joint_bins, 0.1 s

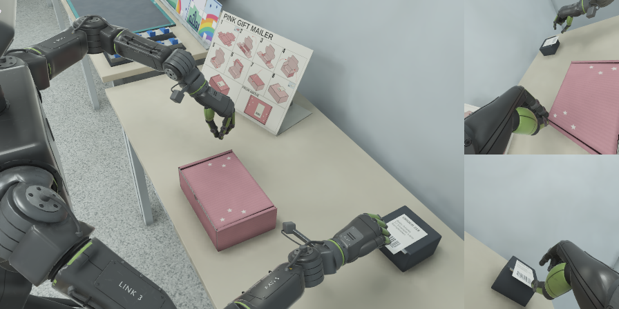R joints 48 47 -63 73 -50 -18 118, 700 -312 933, 74 7 -67, 67 7 74, 19, tips 15 23 125, 15 70 126, 6 44 74, -10 40 66, -21 39 60. L joints 82 48 -87 107 66 -55 31, 511 129 973, -1 0 -100, -83 56 1, 0, tips 15 -40 125, 21 -51 126, 4 -50 126, -13 -51 122, -27 -53 109. Torso joints 455. Base. Camera 146 -746 1733, 31 68 -66, 91 -42 -1

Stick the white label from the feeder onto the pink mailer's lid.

125 118 136 111 79 135 169 49 128 128 128 128 128 128 128 128 128 128 128 128 128 128 128 128 128 128 128 128 128 128 0 129 119 125 128 132 126 128 130 127 128 128 128 128 128 128 128 128 128 128
